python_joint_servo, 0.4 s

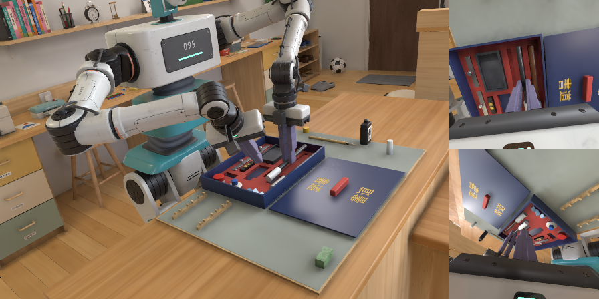R joints 71 50 -71 98 -70 74 99, 452 -113 134, -11 60 -79, -86 -46 -24, 0. L joints 108 14 -126 99 106 -57 164, 432 62 48, 0 0 -100, 100 0 0, 11. Torso joints 355. Base. Camera 1000 -792 554, -64 66 -41, 75 65 -14
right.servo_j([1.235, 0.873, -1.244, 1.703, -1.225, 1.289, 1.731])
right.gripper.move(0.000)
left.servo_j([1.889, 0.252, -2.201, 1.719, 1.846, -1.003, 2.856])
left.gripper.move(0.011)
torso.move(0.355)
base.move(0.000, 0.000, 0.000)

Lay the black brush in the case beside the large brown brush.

left.servo_j([1.879, 0.252, -2.206, 1.712, 1.839, -0.997, 2.853])
left.gripper.move(0.000)
